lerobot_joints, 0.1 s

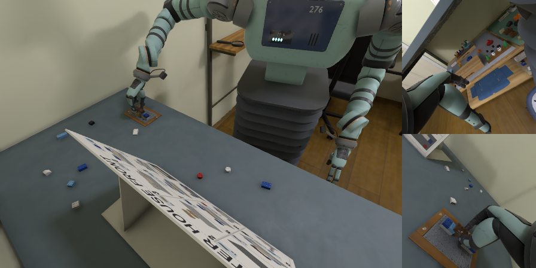R joints -43 67 21 123 50 -46 57, 294 -502 836, 5 -1 -100, 96 -29 5, 4, tips 13 27 104, 13 50 105, 6 38 53. L joints -41 19 -17 118 2 -37 31, 174 250 641, 0 0 -100, -100 0 0, 81, tips 13 10 103, 18 -89 104, 3 -90 105. Torso joints 243. Base. Camera 777 -2 1286, -66 -31 -68, -40 92 -4
{"right_j1.pos": -43.4, "right_j2.pos": 67.5, "right_j3.pos": 21.0, "right_j4.pos": 123.4, "right_j5.pos": 50.2, "right_j6.pos": -46.0, "right_j7.pos": 56.5, "right_grip.pos": 6, "right_thumb_x.pos": 13.2, "right_thumb_y.pos": 26.8, "right_thumb_z.pos": 103.8, "right_index_x.pos": 13.3, "right_index_y.pos": 49.9, "right_index_z.pos": 104.7, "right_middle_x.pos": 5.6, "right_middle_y.pos": 37.8, "right_middle_z.pos": 52.6, "left_j1.pos": -41.1, "left_j2.pos": 19.3, "left_j3.pos": -16.5, "left_j4.pos": 118.5, "left_j5.pos": 1.8, "left_j6.pos": -37.0, "left_j7.pos": 31.2, "left_grip.pos": 100, "left_thumb_x.pos": 12.7, "left_thumb_y.pos": 10.3, "left_thumb_z.pos": 103.3, "left_index_x.pos": 17.8, "left_index_y.pos": -89.0, "left_index_z.pos": 104.3, "left_middle_x.pos": 3.5, "left_middle_y.pos": -89.5, "left_middle_z.pos": 105.3, "t1.pos": 243.3, "forward.pos": 0.0, "left.pos": 0.0, "turn_left.pos": 0.0}

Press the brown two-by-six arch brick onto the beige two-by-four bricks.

{"right_j1.pos": -43.8, "right_j2.pos": 67.0, "right_j3.pos": 20.9, "right_j4.pos": 123.6, "right_j5.pos": 49.8, "right_j6.pos": -45.8, "right_j7.pos": 56.4, "right_grip.pos": 0, "right_thumb_x.pos": 14.7, "right_thumb_y.pos": 39.3, "right_thumb_z.pos": 100.0, "right_index_x.pos": 15.2, "right_index_y.pos": 38.6, "right_index_z.pos": 100.6, "right_middle_x.pos": 5.6, "right_middle_y.pos": 37.8, "right_middle_z.pos": 52.5, "left_j1.pos": -41.1, "left_j2.pos": 19.3, "left_j3.pos": -16.5, "left_j4.pos": 118.5, "left_j5.pos": 1.8, "left_j6.pos": -37.0, "left_j7.pos": 31.2, "left_grip.pos": 100, "left_thumb_x.pos": 12.7, "left_thumb_y.pos": 10.3, "left_thumb_z.pos": 103.3, "left_index_x.pos": 17.8, "left_index_y.pos": -89.0, "left_index_z.pos": 104.3, "left_middle_x.pos": 3.5, "left_middle_y.pos": -89.5, "left_middle_z.pos": 105.3, "t1.pos": 243.2, "forward.pos": -0.1, "left.pos": 0.0, "turn_left.pos": 0.0}
